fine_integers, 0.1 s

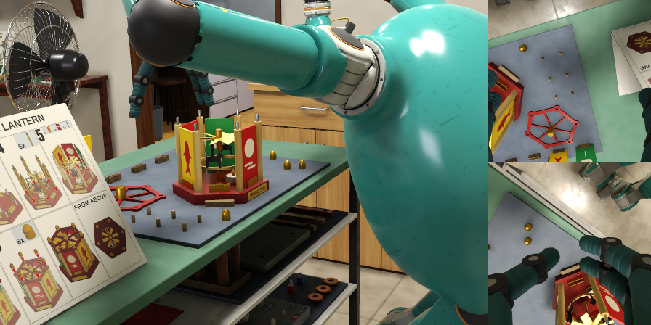R 342 -104 227, -7 3 -100, -79 60 8, 18, tips 0 -18 145, 12 17 146, -12 17 147. L 328 354 254, 0 1 -100, 11 99 1, 126, tips 0 75 145, 12 -74 147, -12 -74 147. Base. Camera -529 1114 445, 65 -71 -26, -74 -67 -4
34210,-10441,22706,13701,-27664,-918,1783,0,-1808,14533,1152,1705,14645,-1152,1667,14678,32756,35431,25370,-1652,-31354,-101,12610,0,7514,14545,1152,-7404,14655,-1151,-7404,14655,0,0,0

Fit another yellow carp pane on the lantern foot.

34185,-10450,22718,13698,-27653,-903,1820,0,-1797,14516,1152,1717,14640,-1152,1592,14681,32722,35422,25387,-1652,-31379,-96,12610,0,7514,14544,1151,-7404,14655,-1152,-7404,14655,-424,860,-901
